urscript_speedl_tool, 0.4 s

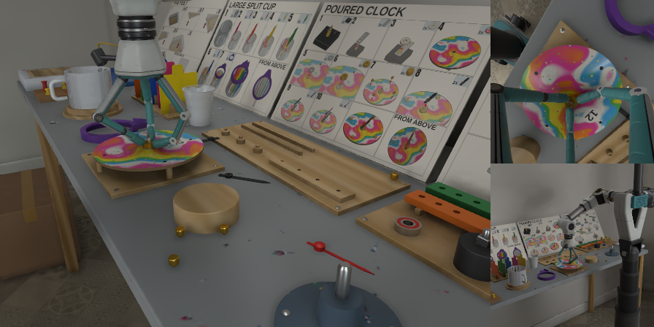R -171 268 663, 0 100 0, 76 0 65, 18, tips 0 -14 164, 10 10 166, -18 5 167. Camera 284, 0 39 92, 100 0 0

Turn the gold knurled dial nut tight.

speedl(in_tool([-0.002, -0.003, 0.001, 0.00, 0.00, -1.39]), a=5)
rq_move(251)
set_thumb([0.000, 0.000, 0.000])
set_index([0.001, -0.003, 0.000])
set_middle([0.003, 0.000, -0.005])
